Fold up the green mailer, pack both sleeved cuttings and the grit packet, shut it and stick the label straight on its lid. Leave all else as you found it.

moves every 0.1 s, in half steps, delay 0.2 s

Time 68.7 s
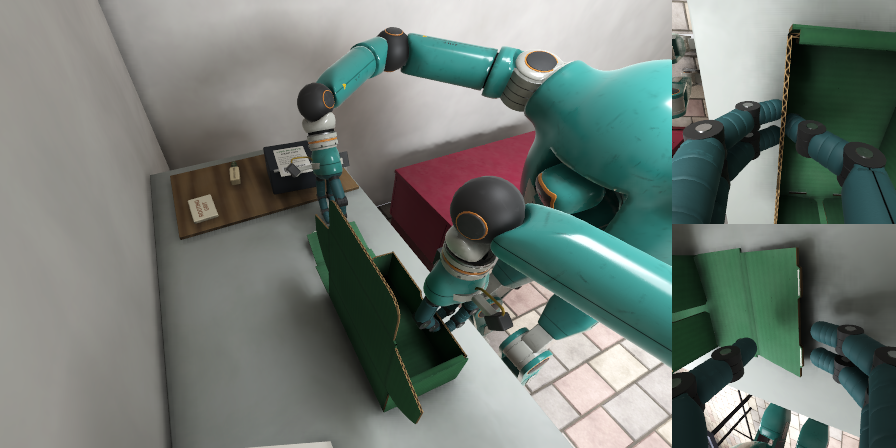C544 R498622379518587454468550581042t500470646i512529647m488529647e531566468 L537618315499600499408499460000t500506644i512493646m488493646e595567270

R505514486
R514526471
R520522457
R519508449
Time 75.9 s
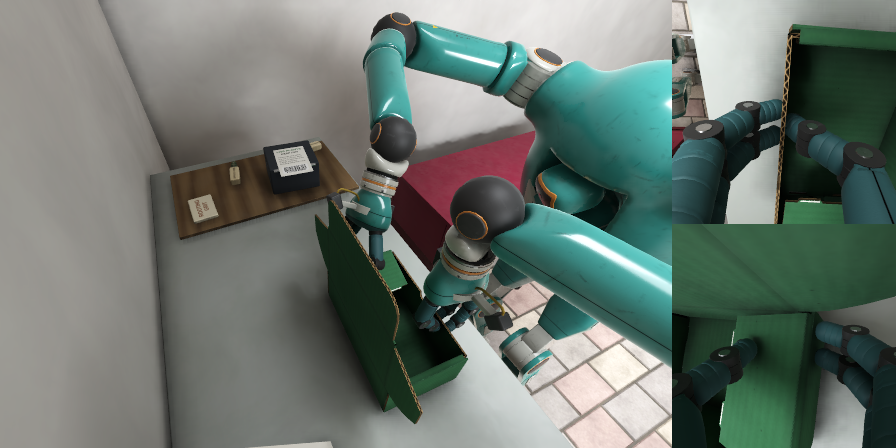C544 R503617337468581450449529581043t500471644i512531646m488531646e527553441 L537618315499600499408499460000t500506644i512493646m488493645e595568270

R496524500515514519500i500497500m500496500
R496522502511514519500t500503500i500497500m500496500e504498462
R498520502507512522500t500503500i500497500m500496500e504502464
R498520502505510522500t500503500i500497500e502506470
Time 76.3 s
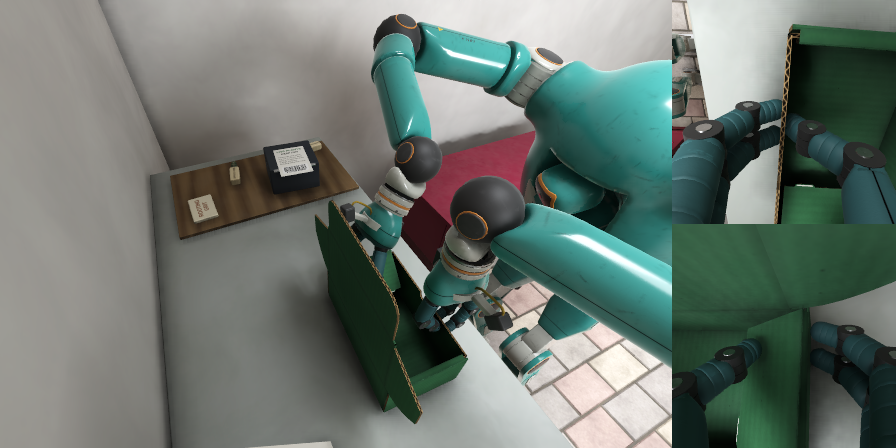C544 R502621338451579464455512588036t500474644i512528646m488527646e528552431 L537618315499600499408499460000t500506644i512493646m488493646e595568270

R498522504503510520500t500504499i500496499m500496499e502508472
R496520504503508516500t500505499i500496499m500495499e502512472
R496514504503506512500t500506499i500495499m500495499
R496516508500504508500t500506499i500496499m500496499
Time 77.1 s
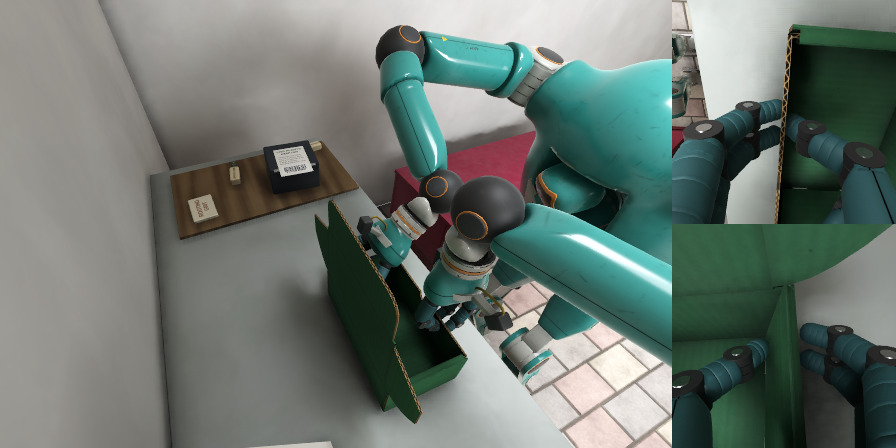C544 R501626340432568472462500593021t500481643i512519645m488518645e528554423 L537618315499600500408499460000t500506644i512493646m488493645e595567270

Rt500509497i500495499m500494499
Rt500510497i500495499
Rt500511496i500495499m500494498
Rt500512496i500494499m500493498
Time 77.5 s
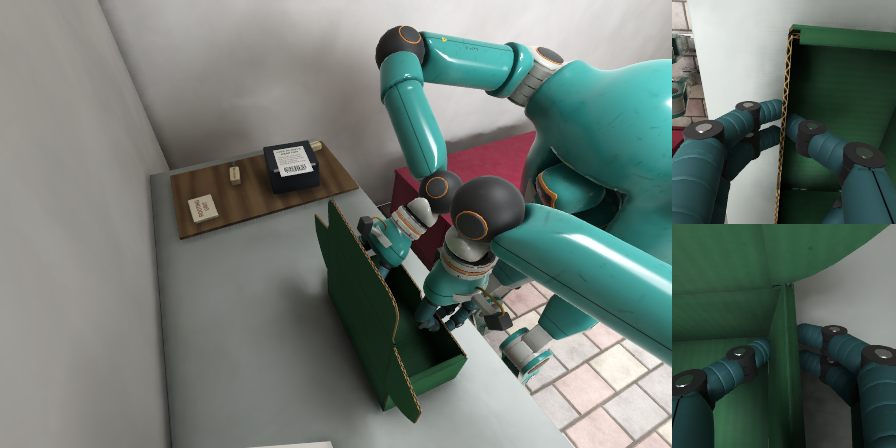C544 R501626340432568472462500593015t500483643i512516644m488516645e528554423 L537618315499600500408499460000t500506644i512493646m488493645e595567270

Rt500513496m500492498
Rt500513495i500493498m500492498
Rt500514494i500492497m500490497
Rt500515494i500491497m500489497
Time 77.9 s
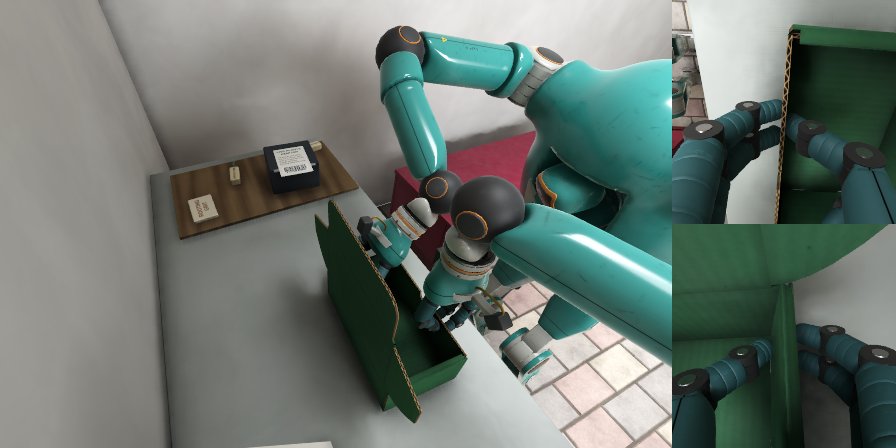C544 R501626340432568473463500593013t500485644i512514645m488515645e528554423 L537618315499600500408499460000t500506644i512493646m488493645e595567270

Rt500516493i500490497m500489496
Rt500517493m500489496
Rt500518492i500489496m500488495
Rm500487496
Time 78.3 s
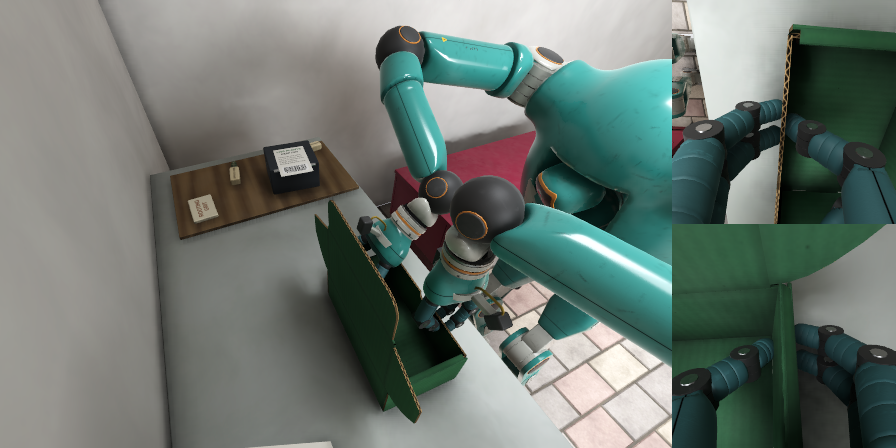C544 R501626340432568473463499593011t500486644i512513644m488513645e528554423 L537618315499600500408499460000t500506644i512493646m488493645e595567270

Rt500519491i500488495m500486495
hold
Rt500520490i500486495m500485494
Rt500521490
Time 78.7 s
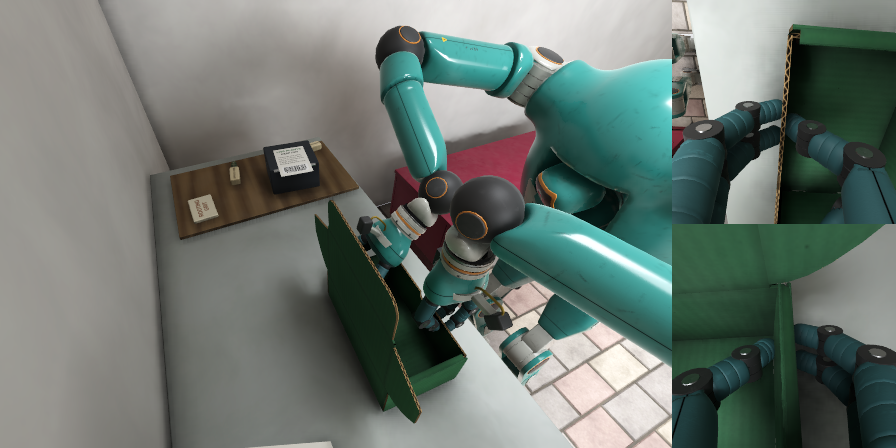C544 R500626340431568473463499593009t500487644i512513644m488513645e528554423 L537618315499600500408499460000t500506644i512493646m488493645e595567270

Rt500522489i500486495m500484494
Rt500523488i500485494m500483493
hold
Rt500524487i500483493m500482492
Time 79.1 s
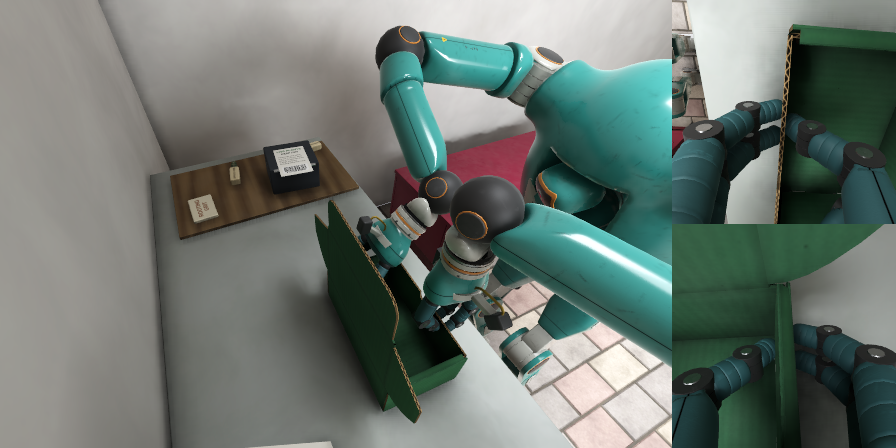C544 R500626340431568473463499593008t500487644i512512644m488512645e528554423 L537618315499600500408499460000t500506644i512493646m488493645e595567270

hold
R498506498498502502500t500525486m500481492
R500512496496502508500t500525485i500482492m500481491
R500516496496502508500
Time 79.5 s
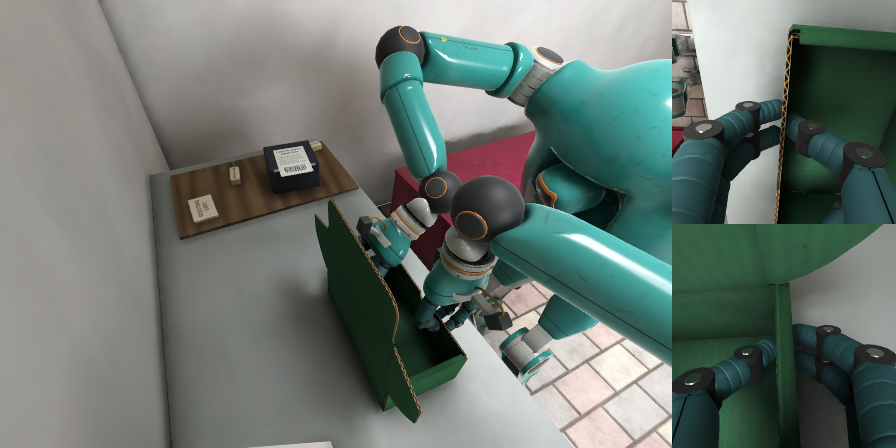C544 R500626340431568473463499593006t500488644i512512644m488512645e528554423 L537618315499600499408499460000t500506644i512493646m488493645e595567270

R500520496496500506500
R500524496
R500528496496498506500
R500528498496498508500
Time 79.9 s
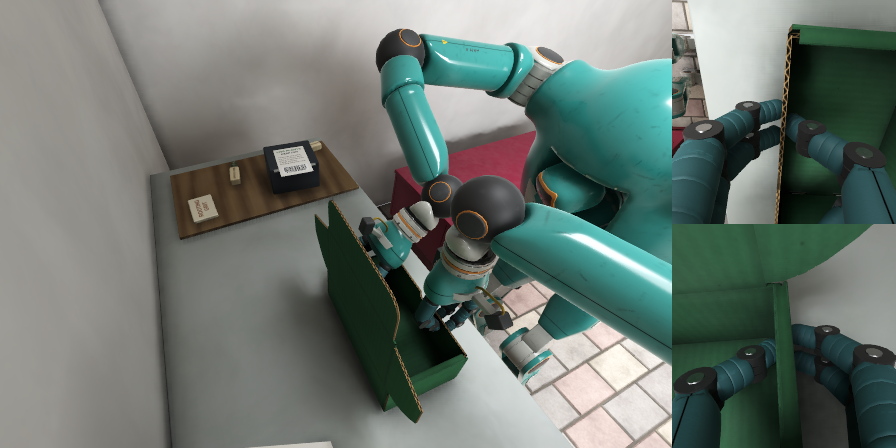C544 R500627340429565474465499594003t500491643i512511644m488511644e528555421 L537618315499600499408499460000t500506644i512493646m488493645e595567270

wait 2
Rt500515492i500488495m500488495
Rt500504498i500497499m500497499
R500530498t500499500i500501500m500501500
Rt500497500i500502500m500502500
R500528498t500496500i500502500m500502500
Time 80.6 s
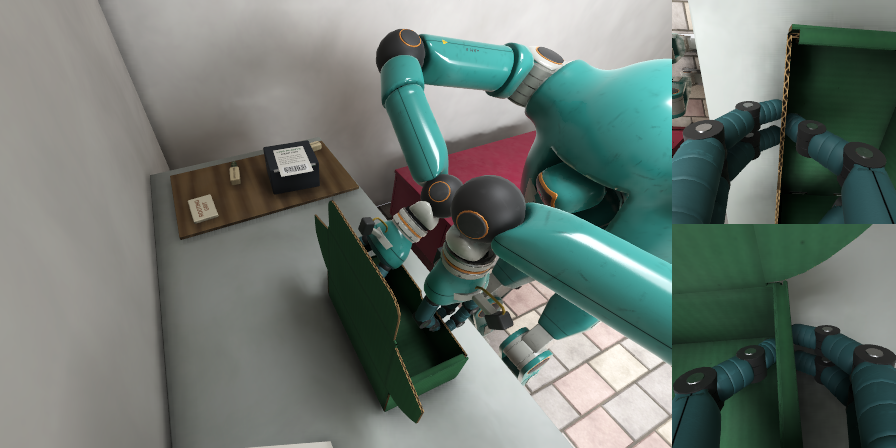C544 R500627340429565474464499593004t500490643i512511644m488512644e528556421 L537618315499600499408499460000t500506644i512493646m488493645e595567270

R500526496497498510500t500496500i500502500m500502500
R500526496
R500526496i500501499m500501499
R500524496
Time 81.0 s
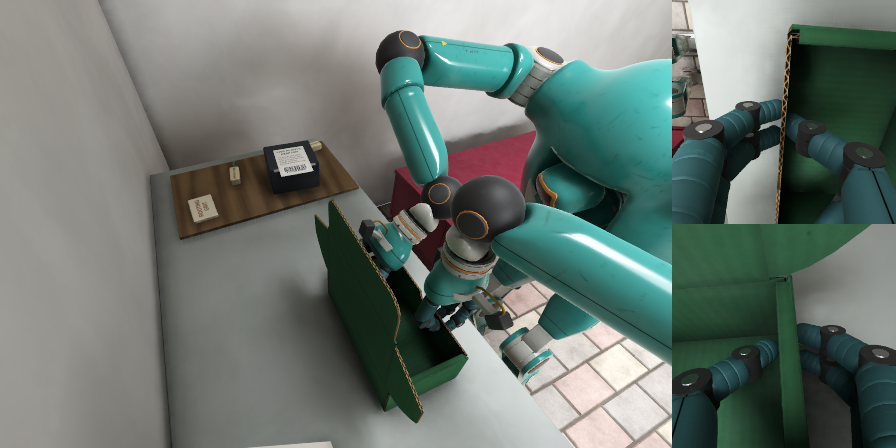C544 R501628340430566473464499593012t500487643i512516645m488516645e528556421 L537618315499600499408499460000t500506644i512493646m488493645e595567270

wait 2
Rm500498500
Ri500498500
hold
R498522498498500508500t500493501i500503500m500503500
R498504502500500504500t500488502i500510501m500510501
R500482506502502498500t500488502i500512502m500512502
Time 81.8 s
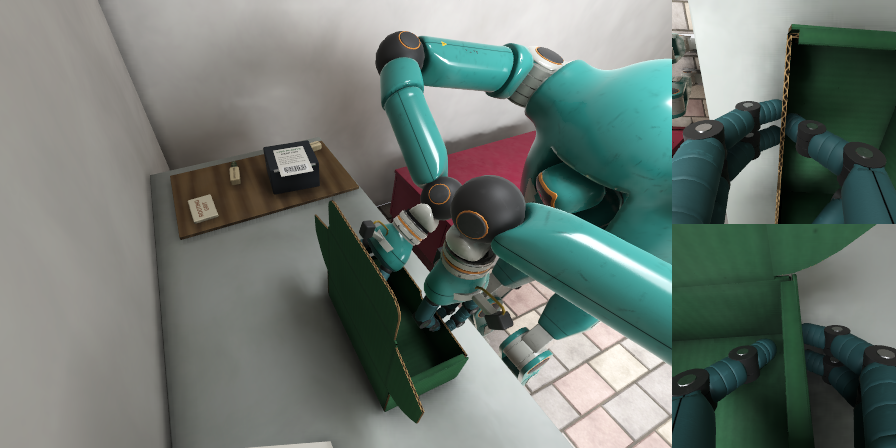C544 R501628339430566472463500593015t500485643i512518645m488518645e528556421 L537618315499600499408499460000t500506644i512493646m488493645e595567270

R511450509504500492500t500491502i500508502m500508502 L498510500
R525424513505498484500m500503501 L500506502
R531416514509500475500e516434527 L500504502
R525418519510504469500t500495500i500503500m500503500 L500500502
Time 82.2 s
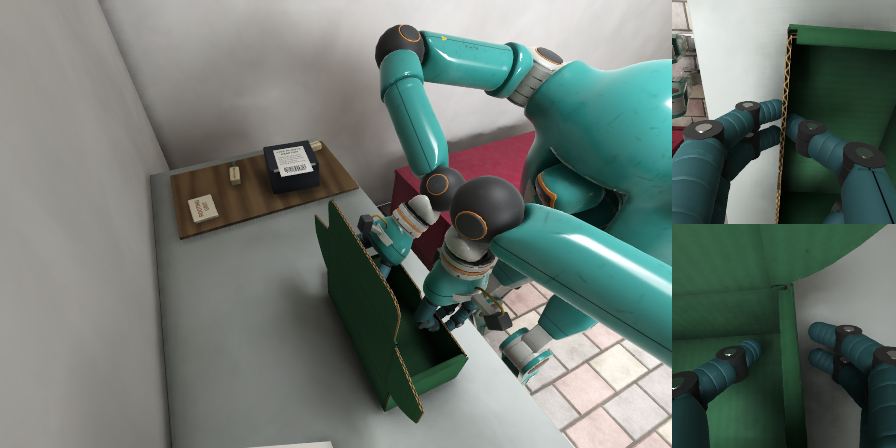C544 R502623340434570474463499593037t500474645i512528646m488528646e528552424 L537618315500600500408499460000t500506644i512493646m488493645e595567270

R500434542504520472500t500487500i500512500m500512500
R472456572497540476500t500484500i500515500m500515500
R457462587491550479500i500513500 L494502508
R453464587491552481500 L491500517
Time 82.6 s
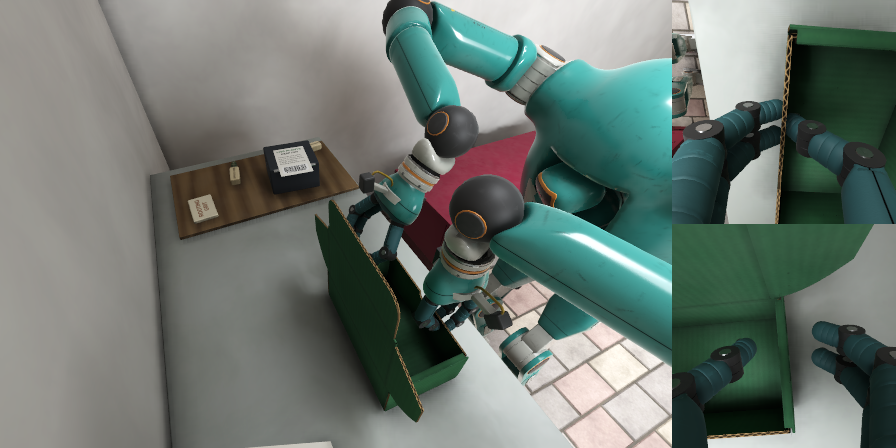C544 R507607346448583481468502595046t500468646i512531647m488531647e531541430 L537618315500600500408500460000t500507644i512493646m488493646e595567270

R453468585491552481500e507490554 L486500531
R451474583491552479500e509490548 L482502543
R449482579491552479500 L477502555500498500500
R444486573491550481500 L472500564
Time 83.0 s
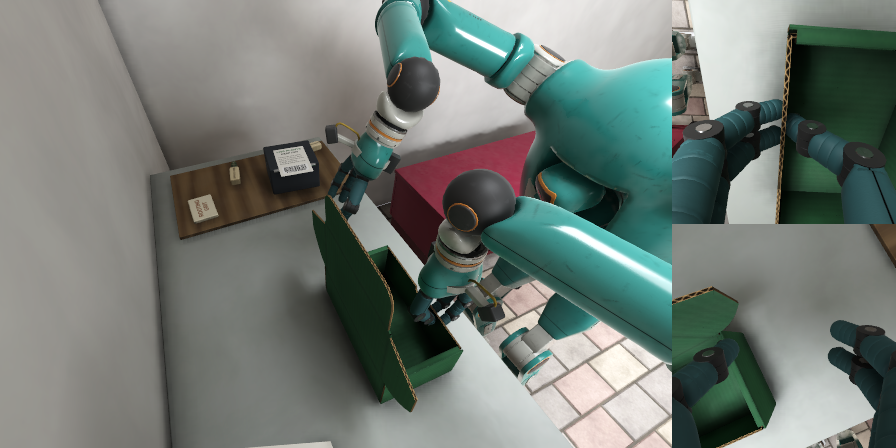C544 R499600363455589492502510599070t500456646i512543647m488543647e532539443 L536617318500600500408500460000t500507644i512493646m488493646e593567272

R442498568493550480500 L470502566
R438502564493552480500 L472502564
R438504562493552480500 L475502558
R438504564491550481500 L477500549
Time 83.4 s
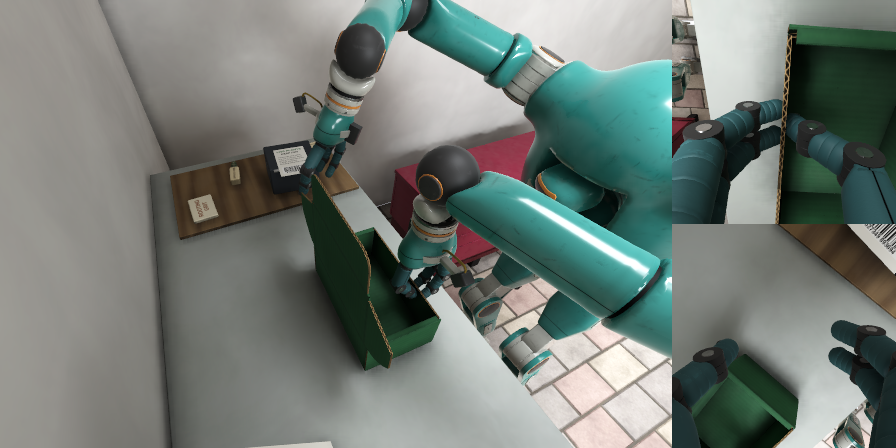C544 R486596381470595501545514588071t500455646i512544647m488543647e533540450 L529617332500600500408500460000t500507644i512493646m488493645e584568282

R438506564491550481500 L484500535
R438506564491552481500 L489502523500498500500t500480489i500518491m500518491
R439506560493550480500 Lt500493497i500506498m500506498
R441504558493546482500 Lt500501500i500499500m500499500
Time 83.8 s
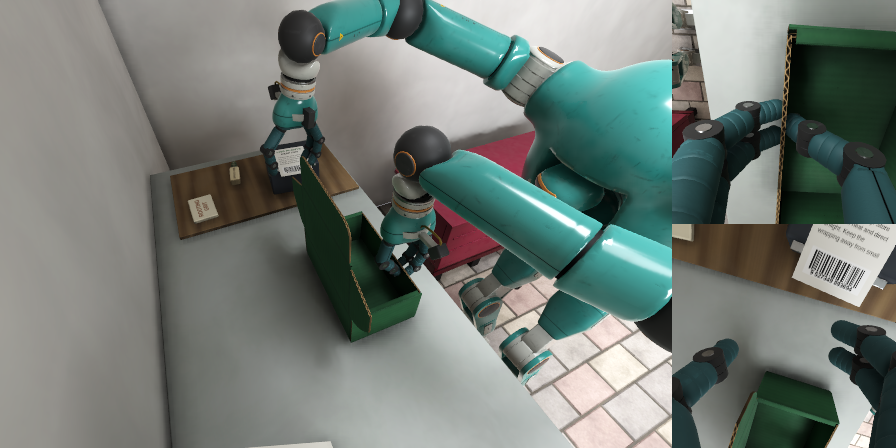C544 R473597395486599502576509564071t500455646i512544647m488543647e531544450 L525617342500600500408500460000t500507644i512493646m488493645e578567292

R462504538495530490500 L500502500t500502500i500498500m500498500
R485502515 L500500500t500503500i500497500m500497500
R498500502500502500500 L500490500t500504500i500496500m500496500
R500500500 L502478500t500514500i500487500m500487500
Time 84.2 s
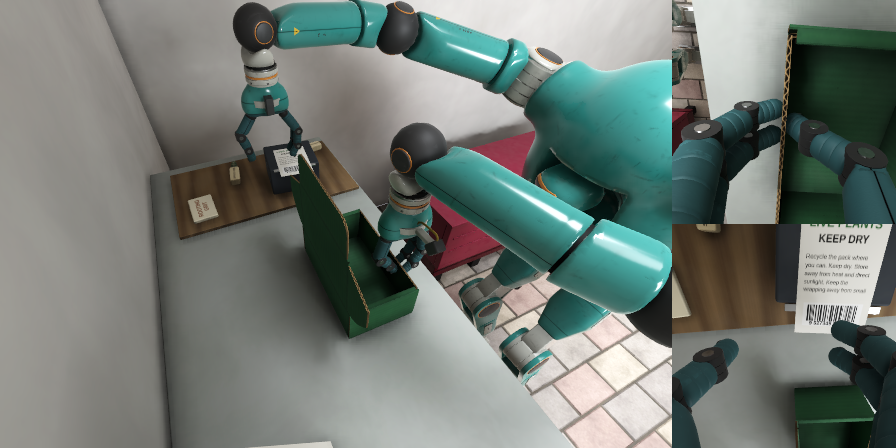C544 R463597406499600499593501537071t500455646i512544647m488543647e528549443 L524617344500600500409500459001t500509645i512491646m488491646e578567293

L506454494500508502500
L513436485498518504500
L526440470496532504500
L538460460496546506500
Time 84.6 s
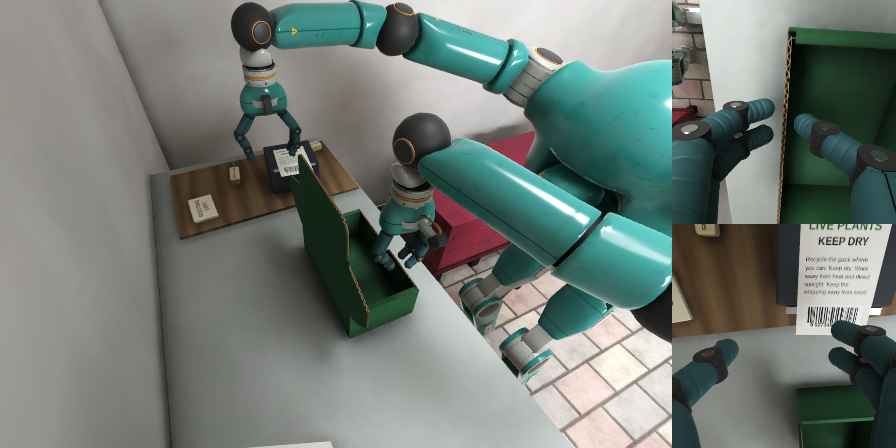C544 R463597406499600499593501536071t500455646i512544647m488543647e528549443 L525614344500600500409500460015t500517645i512485646m488484646e578565292

L541474454494552508500i500499500
L543480453494554508500
L543484453494554506500e547486445
L543488453494554506500e549490447
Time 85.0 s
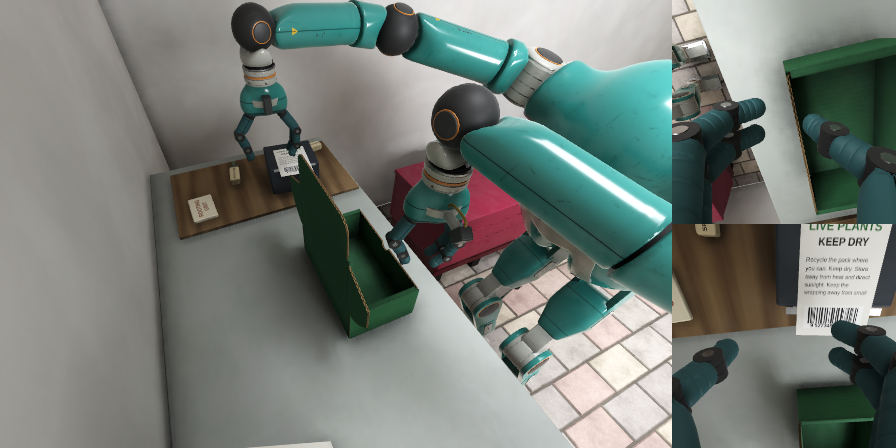C544 R462597406499600499593501536071t500455646i512544647m488543647e528549443 L532602335494600497401493491028t500523645i512478646m488478646e585560283

L543490453494554506500
L543496453494554506500
L543500453494554508500
L543502453494554508500
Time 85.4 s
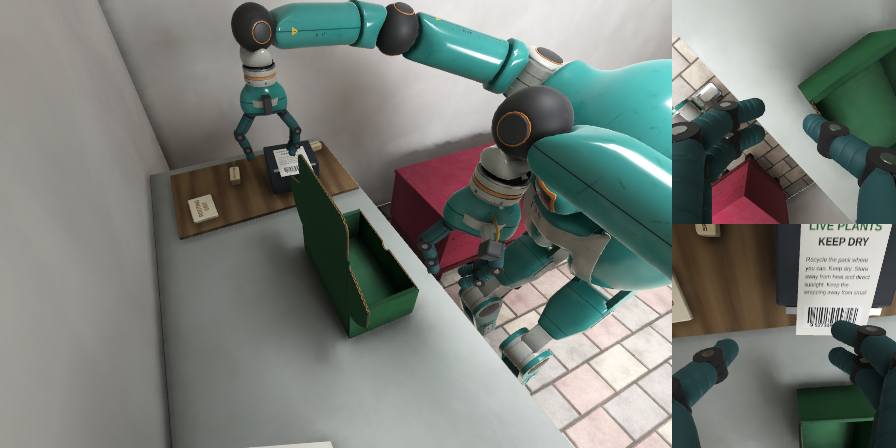C544 R463597406499600499593501536071t500455646i512544647m488543647e528549443 L541599325487599497406488531029t500523645i512477646m488478646e595558271

L543502451494554506500
L543502453494554506500
L543502453494554508500
L543502453494554508500
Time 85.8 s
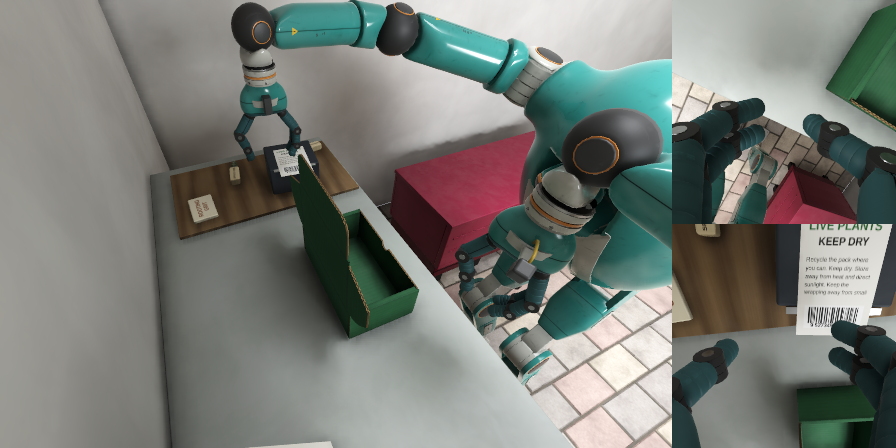C544 R462597406499600499593501536071t500455646i512544647m488543647e528549443 L549599316480598498423485562029t500523645i512477646m488478646e609560260

L543502451494554508500
L541504454494552506500
L526502470496534504500
hold
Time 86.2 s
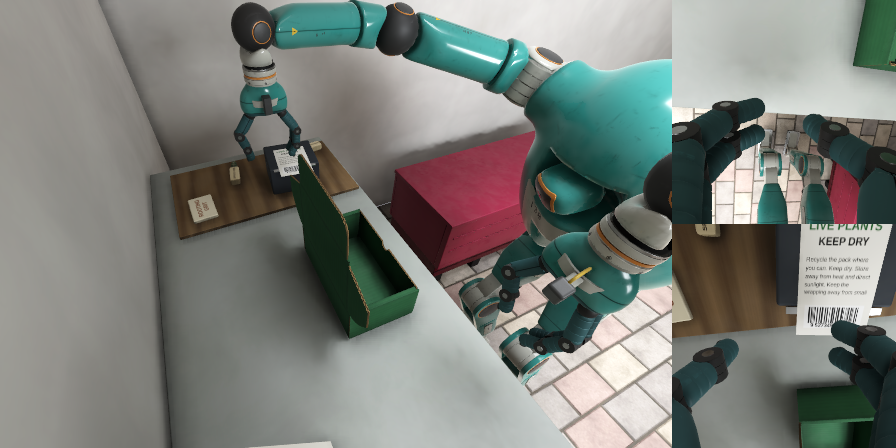C544 R462597406499600499593501536071t500455646i512544647m488543647e528549443 L559600305474596504459485590029t500523645i512477646m488478646e627560252

L500500500
hold
hold
hold
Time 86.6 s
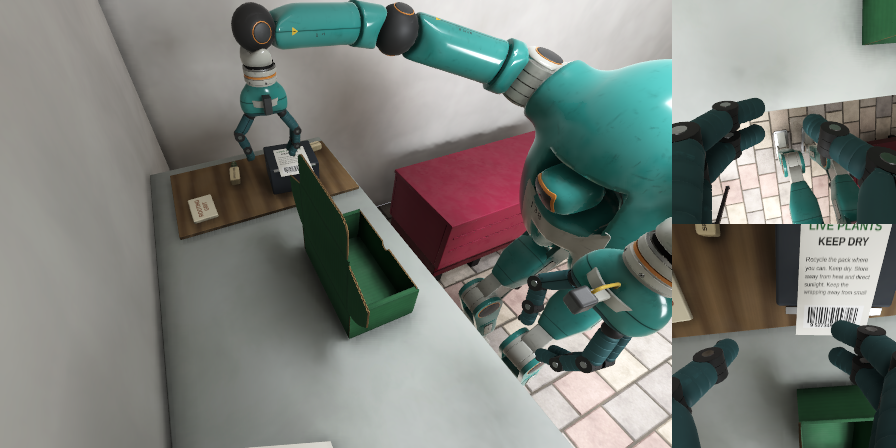C544 R462598406499600499593501536071t500455646i512544647m488543647e528549443 L563600301473596506474486595029t500523645i512477646m488478646e634560251

hold
R500500500
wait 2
B502498501
B508493504
L498500502 B517486508
B525479512
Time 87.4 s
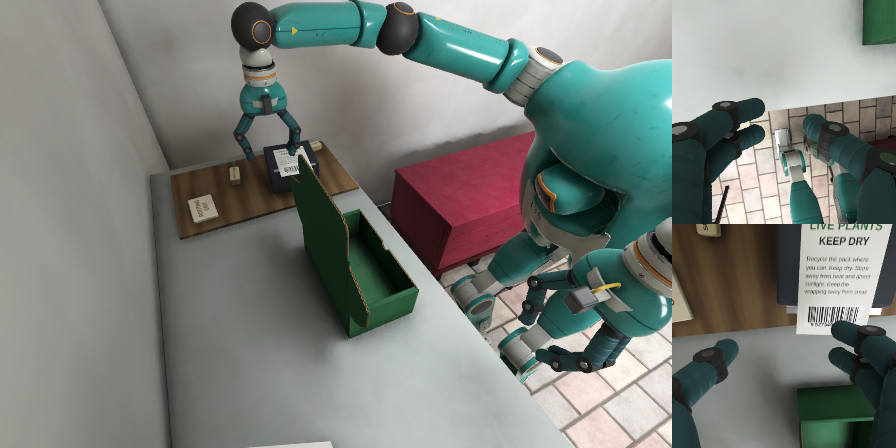C544 R462597406499600499593502536071t500455646i512544647m488543647e528549443 L563600301473596506473486595029t500523645i512477646m488478646e634560251

B532473515
B536469517
B537469517
R500500500 L500500500 B536470517
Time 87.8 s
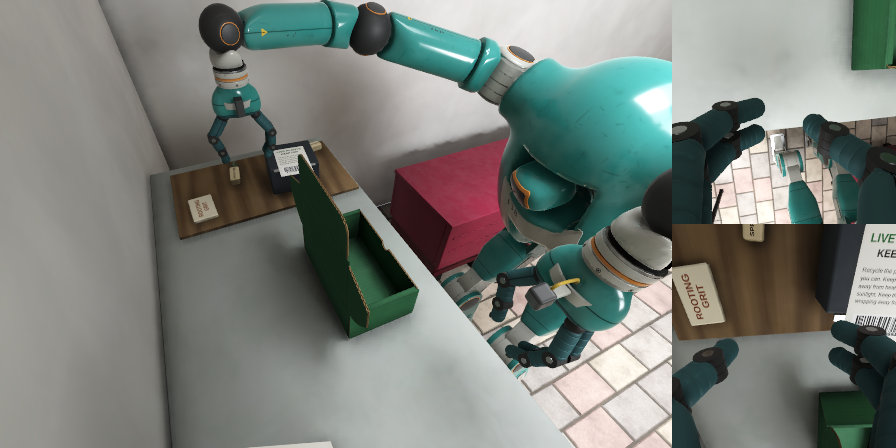C544 R447597404499600499592501539071t500455646i512544647m488543647e514549443 L552600303472596505469486594029t500523645i512477646m488478646e627560254

B532473515
B525479512
B517486508
B507494504
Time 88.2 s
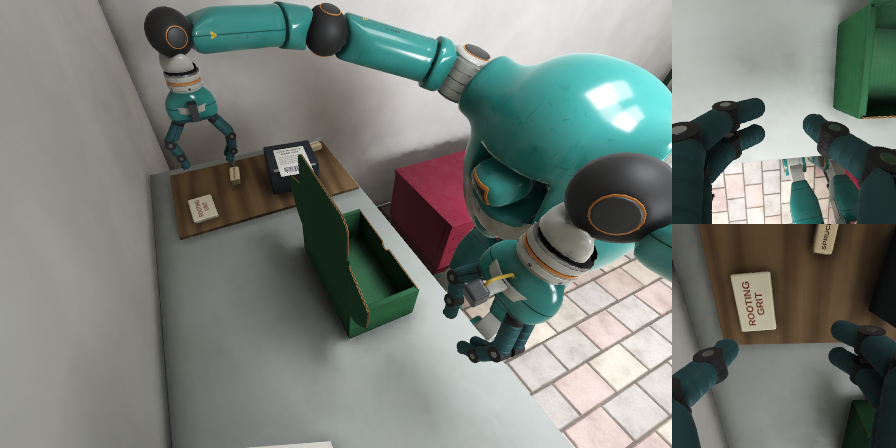C544 R428598400499600499590501544071t500455646i512544647m488543647e493549442 L537600304473596504465486593029t500523645i512477646m488478646e614560259

hold
hold
hold
hold
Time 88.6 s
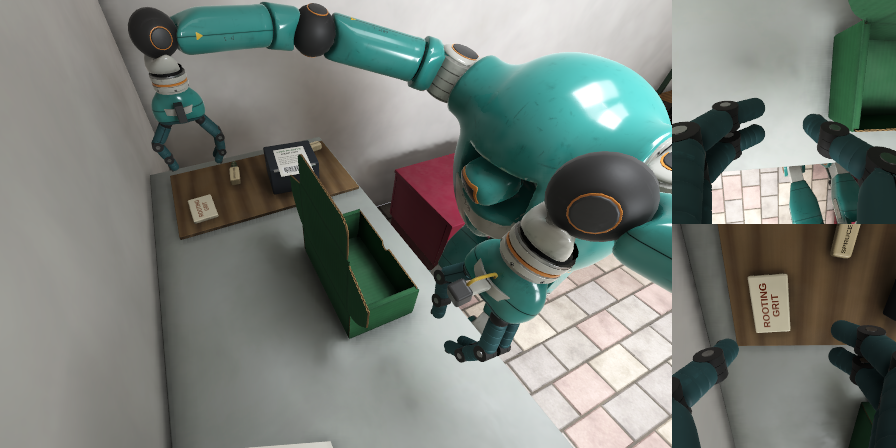C544 R425597399499600499589501545071t500455646i512544647m488543647e486549441 L535600304472596503464486592029t500523645i512477646m488478646e611560261

hold
hold
hold
R488538496
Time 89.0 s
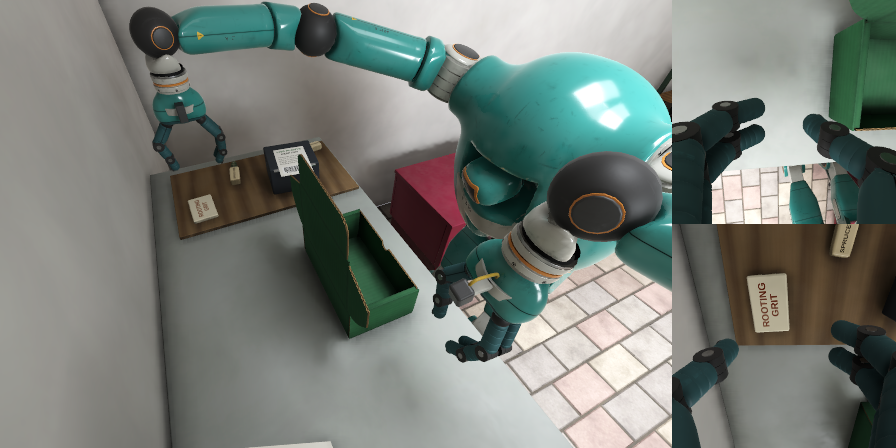C544 R425597399499600499589501545071t500455646i512544647m488543647e486549441 L535600304472596503464486592029t500523645i512477646m488478646e611560261

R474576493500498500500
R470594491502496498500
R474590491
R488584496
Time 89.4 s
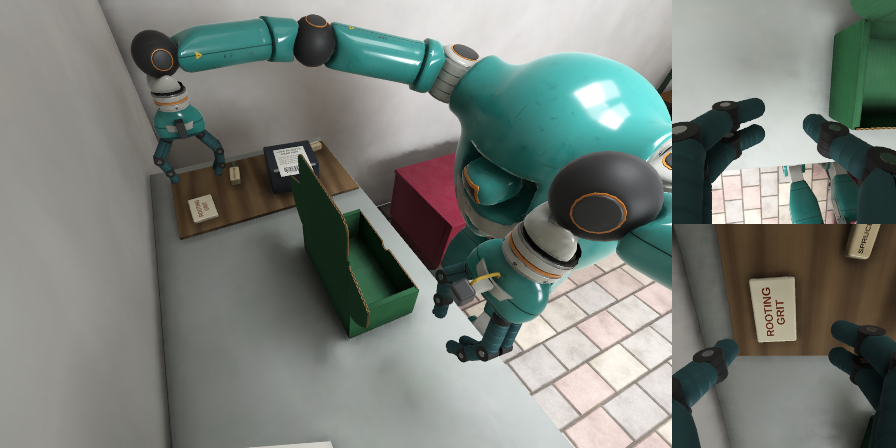C544 R421608398499600499589501546071t500455646i512544647m488543647e485553439 L535600304472596503464486592029t500523645i512477646m488478646e611560261

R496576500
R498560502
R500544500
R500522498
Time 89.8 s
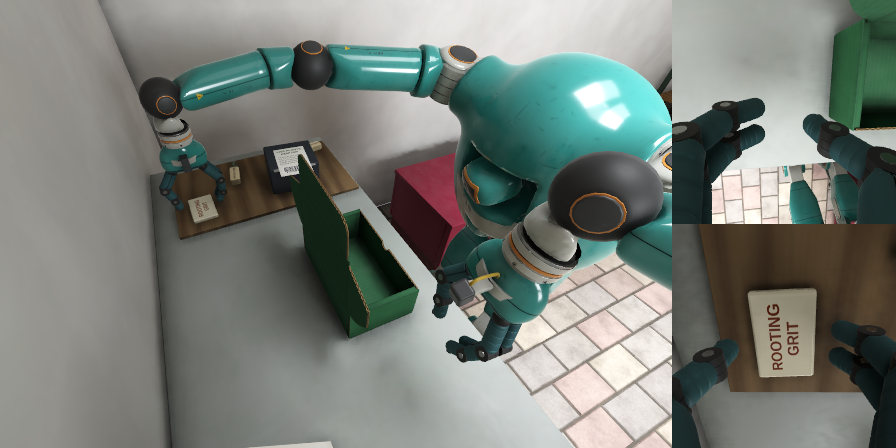C544 R419625397500600500589500546071t500455646i512544647m488543647e484564434 L535600304472596503464486592029t500523645i512477646m488478646e611560261

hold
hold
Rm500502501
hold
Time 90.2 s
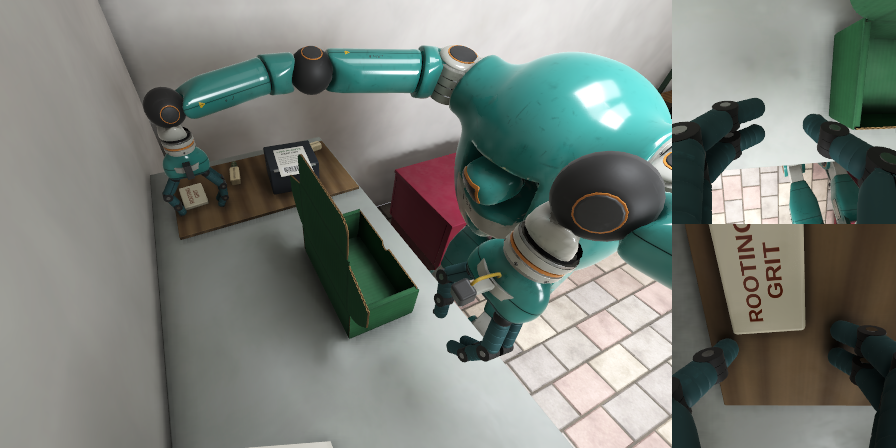C544 R419628397500600500589500546070t500455646i512543646m488543646e484566433 L535600304472596503464486592029t500523645i512477646m488478646e611560261

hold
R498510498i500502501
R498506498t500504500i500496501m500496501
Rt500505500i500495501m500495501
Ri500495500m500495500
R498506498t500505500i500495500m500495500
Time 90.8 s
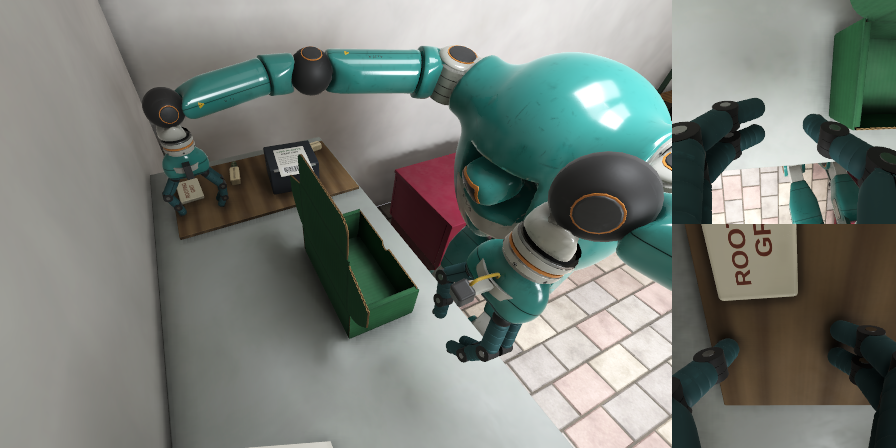C544 R419628397501600500589499546070t500456646i512543646m488543646e484566433 L535600304472596503464486592029t500523645i512477646m488478646e611560261

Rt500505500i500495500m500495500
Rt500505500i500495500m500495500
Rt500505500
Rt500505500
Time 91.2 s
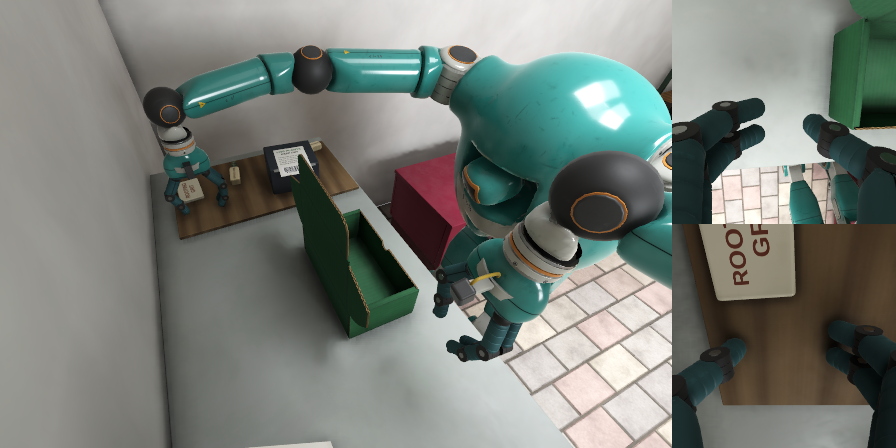C544 R419628397500600500589500546062t500463646i512541647m488541647e484566434 L535600304472596503464486592029t500523645i512477646m488478646e611560261

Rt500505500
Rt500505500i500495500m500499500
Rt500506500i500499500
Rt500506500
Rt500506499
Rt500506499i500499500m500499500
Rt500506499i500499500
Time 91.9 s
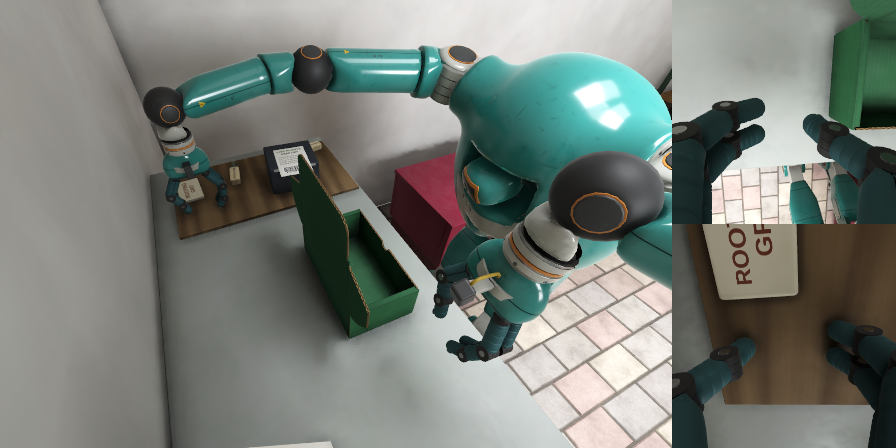C544 R419627397500600500589500546055t500469646i512542646m488542646e484566434 L535600304472596503464486592029t500523645i512477646m488478646e611560261

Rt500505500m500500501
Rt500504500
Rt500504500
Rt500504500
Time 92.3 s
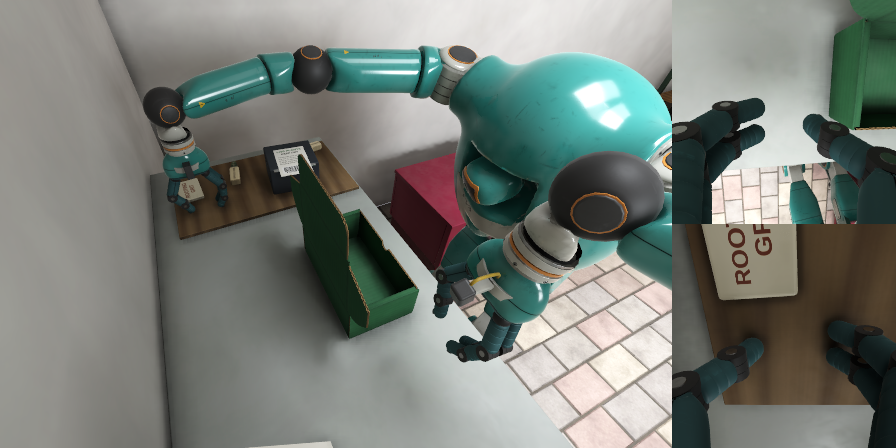C544 R419628397500600500589500546048t500476645i512541646m488541646e484566434 L535600304472596503464486592029t500523645i512477646m488478646e611560261

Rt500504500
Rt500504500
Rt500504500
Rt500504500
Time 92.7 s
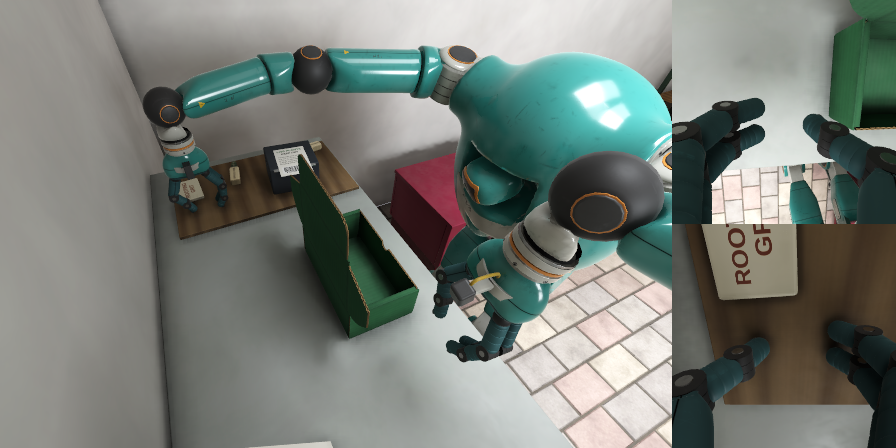C544 R419628397500600500589500546044t500480645i512541646m488541647e484566434 L535600304472596503464486592029t500523645i512477646m488478646e611560261

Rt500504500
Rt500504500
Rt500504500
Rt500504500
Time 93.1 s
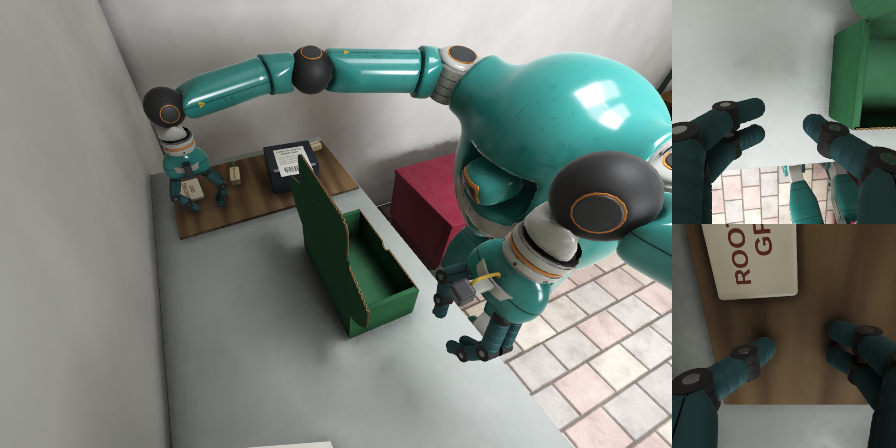C544 R419628397500600500589500546039t500485645i512541646m488541647e484566434 L535600304472596503464486592029t500523645i512477646m488478646e611560261

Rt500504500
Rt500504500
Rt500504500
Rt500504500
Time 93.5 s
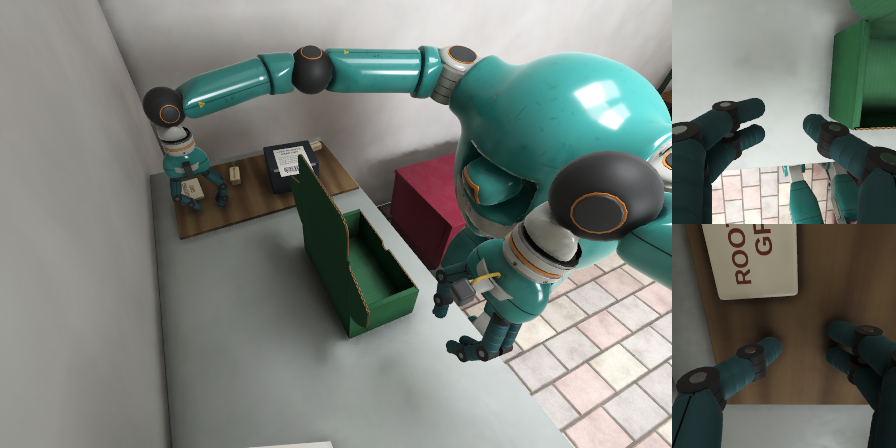C544 R419628397500600500589500546035t500489645i512541646m488541647e484566434 L535600304472596503464486592029t500523645i512477646m488478646e611560261

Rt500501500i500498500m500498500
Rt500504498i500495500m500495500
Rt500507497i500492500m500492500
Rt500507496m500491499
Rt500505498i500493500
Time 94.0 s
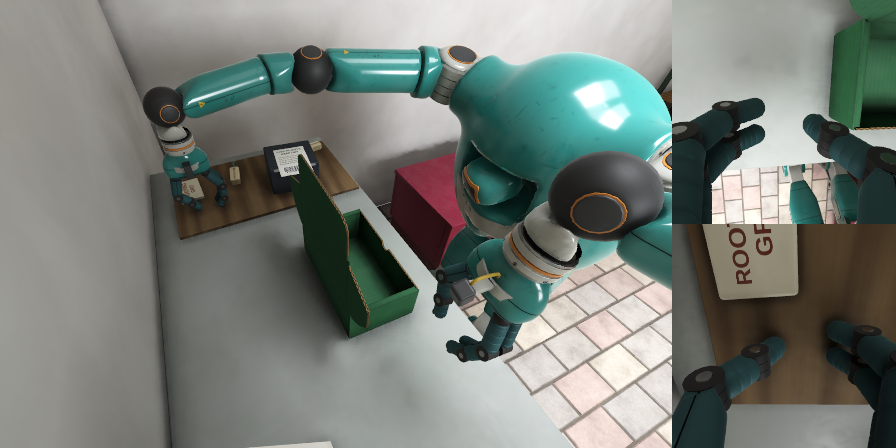C544 R419627397500600500589500546031t500492645i512540646m488542647e484566434 L535600304472596503464486592029t500523645i512477646m488478646e611560261

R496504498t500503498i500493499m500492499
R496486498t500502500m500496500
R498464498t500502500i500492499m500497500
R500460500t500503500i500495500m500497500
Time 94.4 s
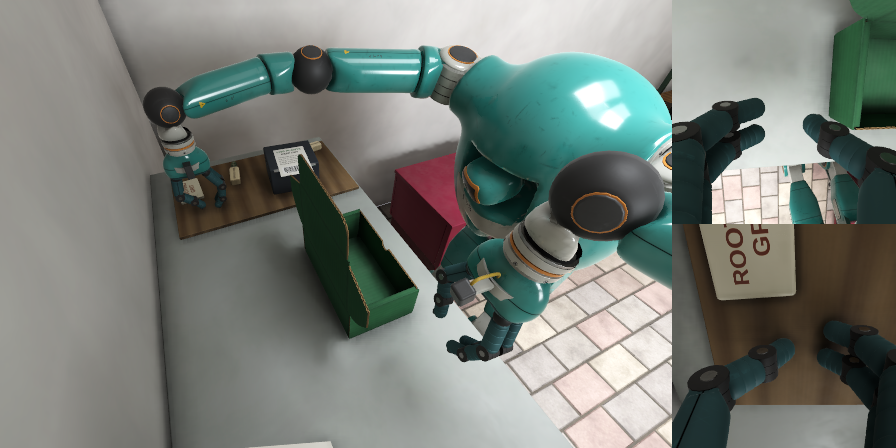C544 R419628397500600500589500546019t500500642i512538646m488533646e484566434 L535600304472596503464486592029t500523645i512477646m488478646e611560261

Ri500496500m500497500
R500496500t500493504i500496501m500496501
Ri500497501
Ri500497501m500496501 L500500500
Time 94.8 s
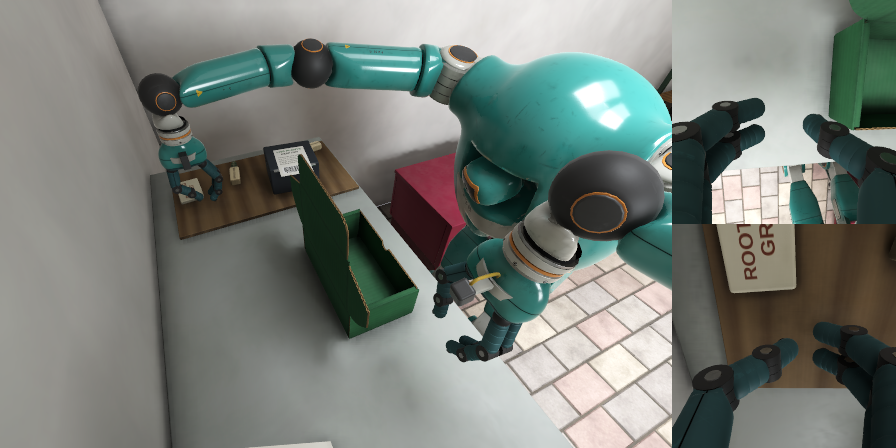C544 R419622397499600500589501546010t500502642i512529646m488530646e484563434 L535600304472596503464486592029t500523645i512477646m488478646e611560261

Ri500496500m500495500
Ri500495500m500495500
Ri500495500m500495500
Ri500495500m500495500
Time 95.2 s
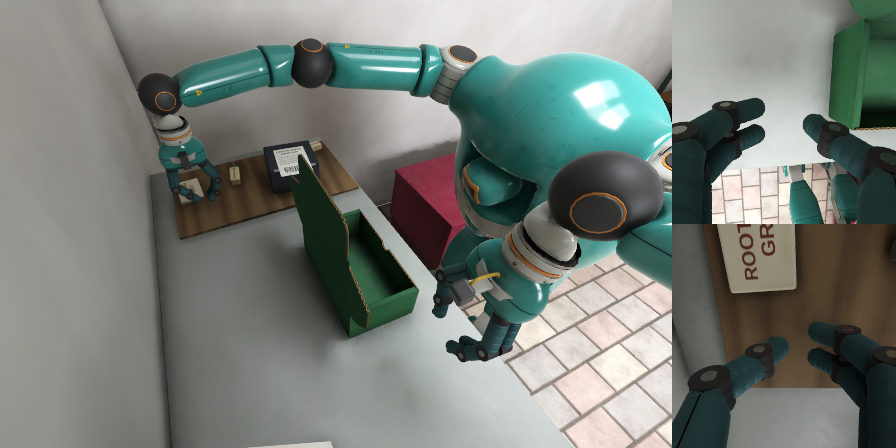C544 R419622397500600500589500546014t500495646i512526647m488526647e484563434 L535600304472596503464486592029t500523645i512477646m488478646e611560261

Ri500495500m500495500
Ri500495500m500495500
Ri500495500m500495500
Ri500495500m500495500
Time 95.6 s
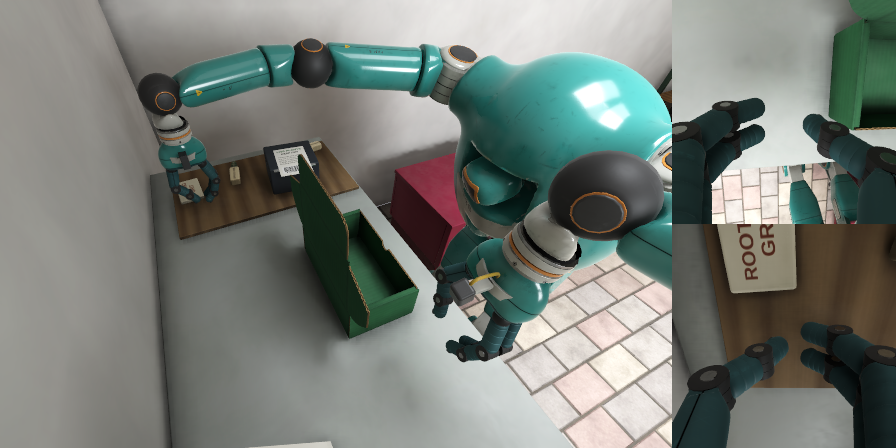C544 R419622397500600500589501546008t500495646i512520647m488520647e484563434 L535600304472596503464486592029t500523645i512477646m488478646e611560261

Ri500495500m500495500
R498486504t500486500i500502500m500502500
R495456514t500478500i500512500m500512500
R495438530500502500500t500473500i500521500m500521500
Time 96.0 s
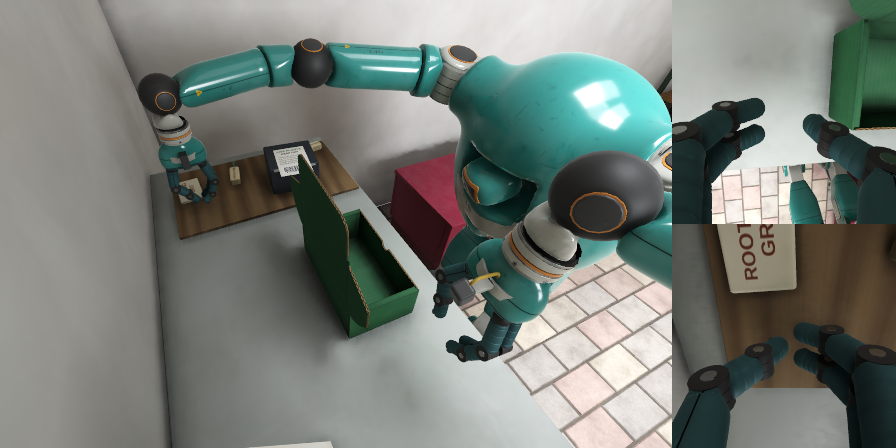C544 R419622397500600500589500546003t500495646i512515647m488514647e484563434 L535600304472596503464486592029t500523645i512477646m488478646e611560261

R496444550500504500500t500471500i500526500m500526500
R499460566500506500500t500479500i500520500m500521500
R499470574500508500500
R501474578500508500500
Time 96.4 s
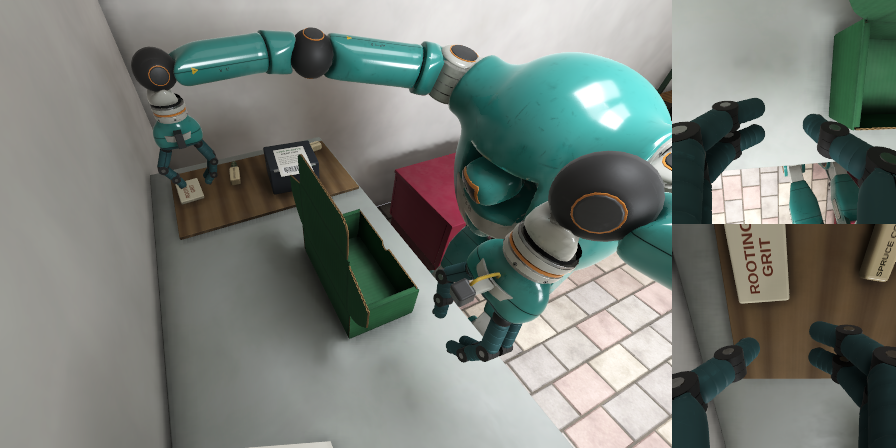C544 R418611403499600500589501545046t500468646i512531647m488531647e485558438 L535600304472596503464486592029t500523645i512477646m488478646e611560261

R501474576500506500500
R499480562500506500500
R499490532i500501500
hold
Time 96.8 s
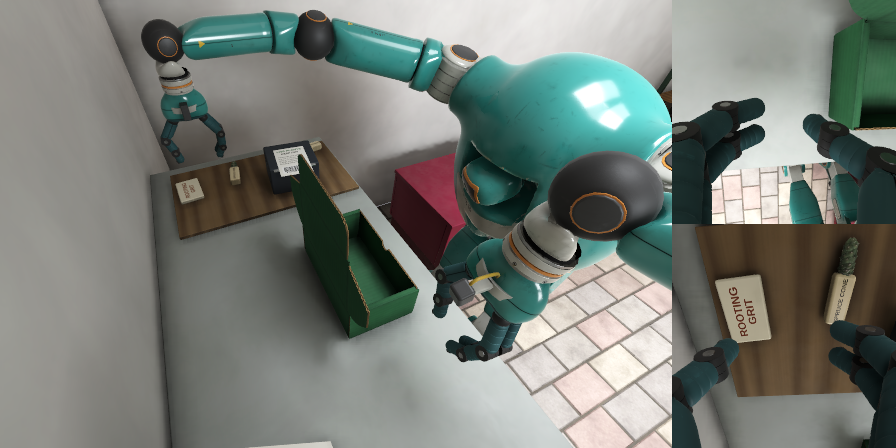C544 R418605419499600500592501540071t500456646i512543647m488544647e486553452 L535600304472596504464486592029t500523645i512477646m488478646e611560261

hold
hold
B501498503
B504492512
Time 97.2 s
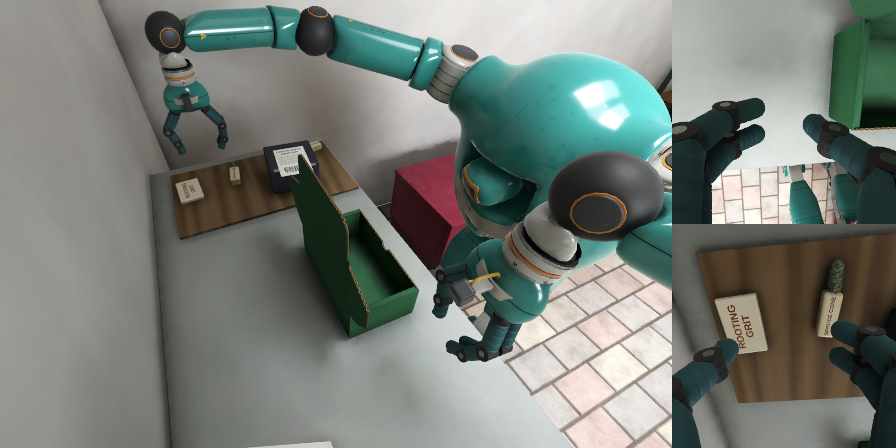C544 R418604423499600500592501539071t500455646i512544647m488544647e486553455 L535600304472596503464486592029t500523645i512477646m488478646e611560261

R500502500 B507486522
B508484526
B506488519
hold
